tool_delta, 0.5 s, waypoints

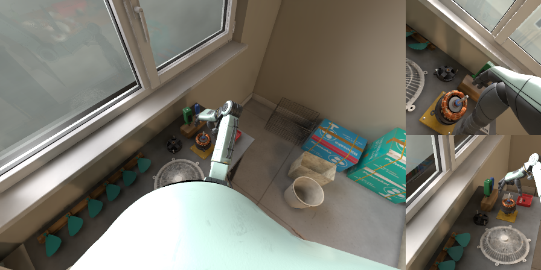R 18 756 549, 0 100 0, -76 0 65, 113, tips 20 -10 148, 31 122 150, 8 122 150, -13 49 79. Base. Head -8 56. Camera 935, 0 83 56, 100 0 0

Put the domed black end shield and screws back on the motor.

R606575560500500500501t499499500i500500500m500500500r500500500 B500500500 E499500
